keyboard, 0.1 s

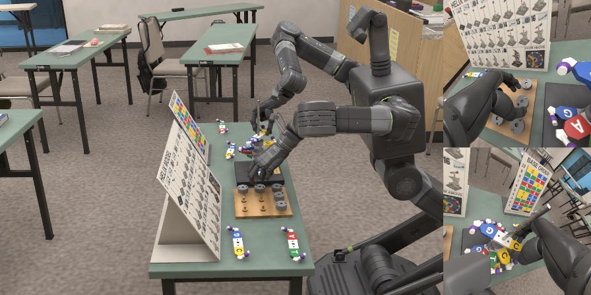R 129 654 1596, -2 100 -3, -83 0 55, 20, tips 15 28 125, 24 63 125, 7 64 124, -10 43 56, -22 42 51. L 107 751 1421, -17 95 25, 82 -1 58, 45, tips 15 -17 125, 24 -76 126, 7 -77 126, -10 -40 66, -21 -39 60. Base. Camera 821, -1 41 91, 100 3 0

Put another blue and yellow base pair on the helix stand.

R> f2 x15
